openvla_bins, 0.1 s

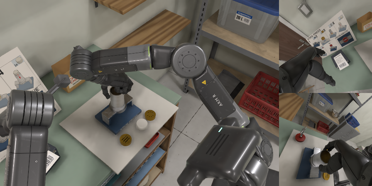R -84 -2 927, -1 65 76, 88 -35 31, 51, tips 15 13 124, 24 80 125, 6 79 126, -10 41 56, -23 40 51. L -282 109 641, -1 65 76, 87 37 -31, 96, tips 15 12 123, 21 -106 124, 4 -106 125, -13 -107 122, -28 -104 102. Base. Camera 858, 2 -65 -76

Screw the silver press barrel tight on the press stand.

128 128 129 128 101 98 156 128 128 128 128 128 128 128 128 128 128 128 128 128 127 131 128 128 128 128 128 128 255 128 128 128 128 128 128 128 128 128 128 128 128 128 128 128 128 128 128
